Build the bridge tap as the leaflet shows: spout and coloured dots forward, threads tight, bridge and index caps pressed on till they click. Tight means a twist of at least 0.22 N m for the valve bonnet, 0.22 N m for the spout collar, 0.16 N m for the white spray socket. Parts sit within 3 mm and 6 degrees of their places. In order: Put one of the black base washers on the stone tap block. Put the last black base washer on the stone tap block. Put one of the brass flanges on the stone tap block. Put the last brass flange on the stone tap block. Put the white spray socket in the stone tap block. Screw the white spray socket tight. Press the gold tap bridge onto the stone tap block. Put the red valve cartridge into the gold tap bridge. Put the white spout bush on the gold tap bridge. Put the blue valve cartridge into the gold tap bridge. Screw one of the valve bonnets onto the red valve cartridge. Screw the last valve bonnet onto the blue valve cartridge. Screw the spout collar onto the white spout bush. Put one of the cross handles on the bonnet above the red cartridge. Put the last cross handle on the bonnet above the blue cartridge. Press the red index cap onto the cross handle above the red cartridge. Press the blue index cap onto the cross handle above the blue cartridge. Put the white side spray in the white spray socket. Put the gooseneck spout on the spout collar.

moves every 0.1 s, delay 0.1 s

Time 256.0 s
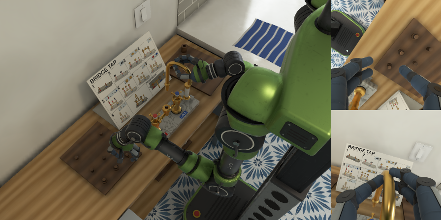C556 R511727450423526558549467581005t500490644i512514646m488510645e638750430 L459775378500600500400500509046t500532645i512469647m488470646e550752345

R497490437500502501500
R498501452
R500511470500501500500
R501513486
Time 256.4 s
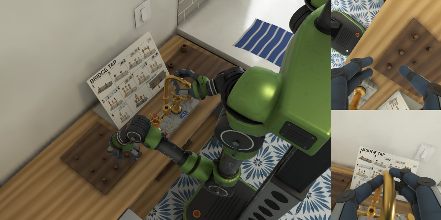C556 R510728435424526559551467580005t500490644i512514646m488509645e634751436 L459776378500600500400500509046t500532645i512469647m488470646e550752345

R502508495500500500500
hold
hold
hold
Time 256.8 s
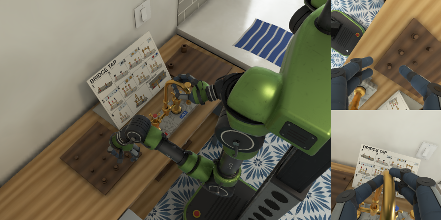C556 R510730434424526559551467580005t500490644i512514646m488510645e635751437 L459775378500600500400500509046t500532645i512469647m488470646e550752345

Ri500476488m500487494
hold
hold
R502499500
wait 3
R501499499500503500500
R501500498500505499500
